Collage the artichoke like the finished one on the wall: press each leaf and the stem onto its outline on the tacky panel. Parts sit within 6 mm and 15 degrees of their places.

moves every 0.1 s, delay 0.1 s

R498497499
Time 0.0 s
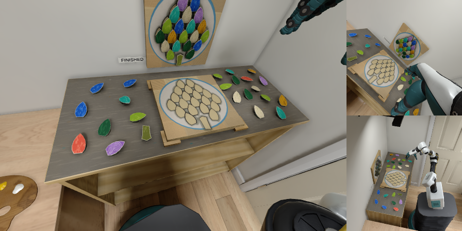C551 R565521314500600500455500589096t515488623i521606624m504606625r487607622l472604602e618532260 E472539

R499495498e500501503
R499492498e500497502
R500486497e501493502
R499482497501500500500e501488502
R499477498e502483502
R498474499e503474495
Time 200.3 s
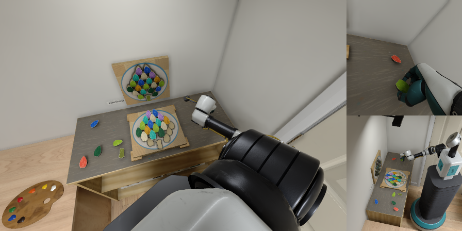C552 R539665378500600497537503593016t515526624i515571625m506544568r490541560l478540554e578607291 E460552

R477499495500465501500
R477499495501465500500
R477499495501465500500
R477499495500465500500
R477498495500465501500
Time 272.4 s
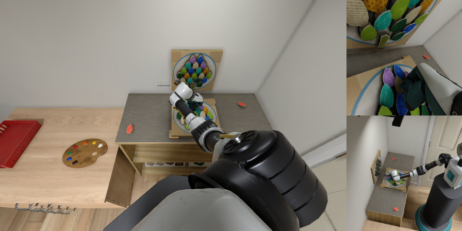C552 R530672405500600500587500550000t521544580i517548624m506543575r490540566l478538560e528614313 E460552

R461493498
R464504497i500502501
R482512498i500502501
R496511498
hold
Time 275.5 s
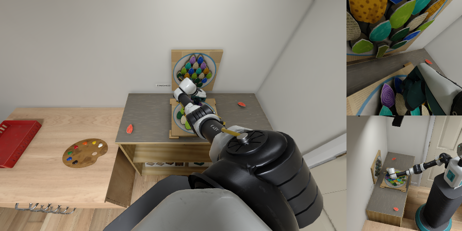C552 R537673415500600500587500550000t521544580i517546624m506543575r490540566l478538560e523604324 E460552

R501486494500501500500i499504501
R507476487500503500500i500502501
R514473475500506500500i500502501
R520475464500509500500i500501500
R525480455500511500500i500499500
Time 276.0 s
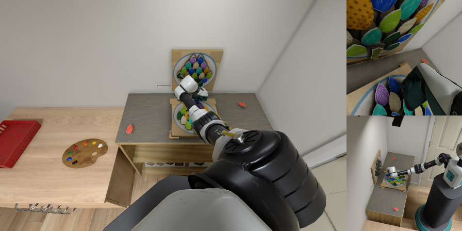C552 R541666408500600500589500545000t521544580i517549625m506543575r490540566l478538560e536612315 E460552

R529484449500512500500
R532486444499513500500
R533486442499514501500
R533486443499515501500
R531487447500514500500
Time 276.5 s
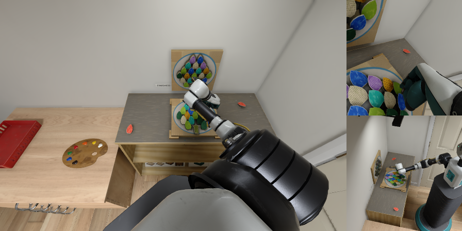C552 R555659384500600501597500526000t521544580i517548625m506543575r490540566l478538560e567610301 E460552

R528488453499512500500
R521490463499509500500
R515492473499507500500
R507495484499505500500
R502497493
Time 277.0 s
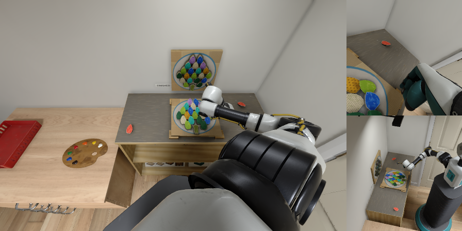C552 R565655366500600501599500510000t521544580i517548625m506543575r490540566l478538560e590584302 E460552

hold
hold
hold
Rt500500501i500502501
Rt500501511i498513503
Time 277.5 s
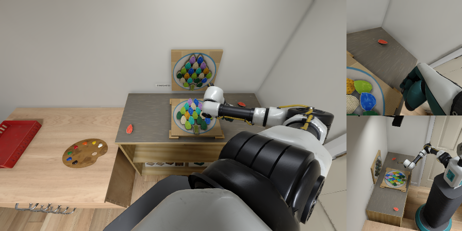C552 R566655365500600500600500509000t521544580i517549625m506543575r490540566l478538560e590582303 E460552

Rt497487534i497533504
Rt495461542i498543501l501501500
Rt495449530i499541497
Rt497458511i500529495
Rt499477499i500518496
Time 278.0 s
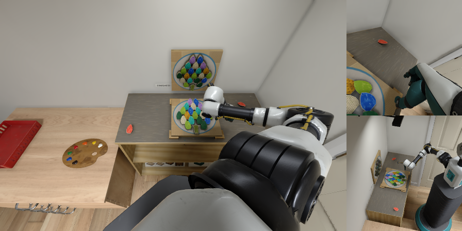C552 R566655365500600500600500509057t515497625i515596627m506543575r490540566l478539560e590582303 E460552

Rt500490498
hold
hold
hold
hold
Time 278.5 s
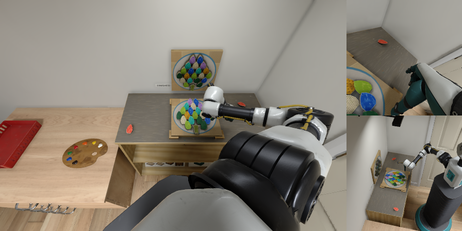C552 R566655365500600500600500509072t515487623i515605624m506543575r490540566l478539560e590582303 E460552

hold
hold
hold
hold
hold
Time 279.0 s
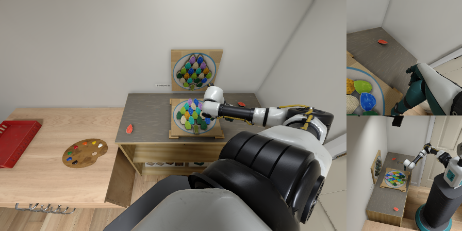C552 R566655365500600500600500509072t515487623i515605624m506543575r490540566l478539560e590582303 E460552

done
